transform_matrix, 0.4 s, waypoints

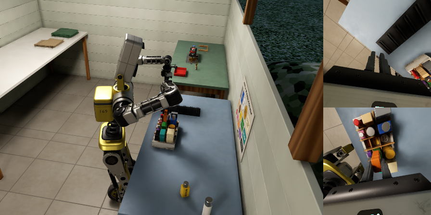R 329 27 209, 0 -1 -100, 95 -32 0, 21. L 389 460 196, 0 0 -100, 25 -97 0, 13. Base. Camera 86 -1414 1189, 12 83 -54, 99 -12 5
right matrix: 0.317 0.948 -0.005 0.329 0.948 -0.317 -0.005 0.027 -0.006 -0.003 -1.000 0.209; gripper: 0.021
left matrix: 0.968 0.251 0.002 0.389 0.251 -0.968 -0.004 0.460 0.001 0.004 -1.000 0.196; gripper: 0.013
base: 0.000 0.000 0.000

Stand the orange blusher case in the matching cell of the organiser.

right matrix: 0.279 0.960 -0.003 0.302 0.960 -0.279 0.003 0.070 0.002 -0.004 -1.000 0.209; gripper: 0.009
left matrix: 0.968 0.250 -0.003 0.388 0.250 -0.968 -0.002 0.459 -0.004 0.001 -1.000 0.196
